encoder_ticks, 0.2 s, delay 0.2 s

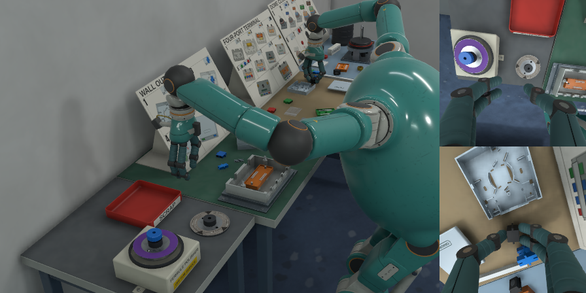R joints 88 105 -89 82 109 -70 23, 420 -604 21, -1 -1 -100, 88 -48 0, 17, tips 0 -17 145, 12 17 146, -12 17 146. L joints 112 105 -75 95 -72 103 -73, 427 477 222, 0 0 -100, 0 -100 0, 36, tips 0 27 146, 12 -26 147, -12 -26 147. Torso joints 425. Base. Camera -175 1494 955, 39 -78 -50, -91 -42 -5
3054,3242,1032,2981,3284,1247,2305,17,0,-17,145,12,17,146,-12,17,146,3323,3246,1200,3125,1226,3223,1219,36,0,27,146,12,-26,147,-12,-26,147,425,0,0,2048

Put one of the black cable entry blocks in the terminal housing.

3073,3256,1055,2983,3279,1204,2307,1,0,-9,142,12,10,144,-12,10,144,3323,3246,1200,3125,1226,3223,1219,36,0,27,146,12,-26,147,-12,-26,147,425,0,0,2048
